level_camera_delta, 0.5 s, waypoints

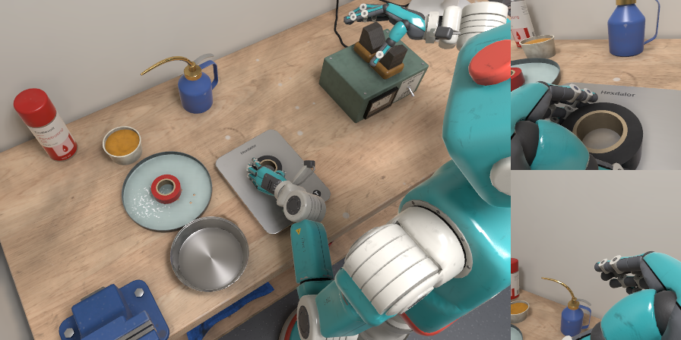R 171 452 499, -79 57 -23, -49 -35 80, 63, tips 10 -8 81, 14 69 82, 3 70 83, -8 70 80, -19 69 68. L 48 786 472, 11 65 75, 96 13 -26, 58, tips 5 -1 83, 14 -69 82, 2 -69 81, -9 -66 79, -19 -69 67. Camera 1702, 2 86 51, 100 -2 0

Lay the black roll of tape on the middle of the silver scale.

R499500500 L499500500499500500506t501510497i500492495m500491497r500490497l500493495
